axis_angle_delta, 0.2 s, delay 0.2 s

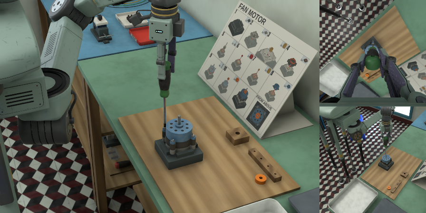R 539 32 276, 0 0 -100, 64 77 0, 31. Base. Camera 122 -944 864, 32 77 -55, 92 -38 0

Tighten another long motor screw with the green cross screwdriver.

position: 0.0 -0.1 0.6; rotation: -0.01 0.00 1.00 7.2; gripper: 2.2
base: 0.0 0.0 0.0
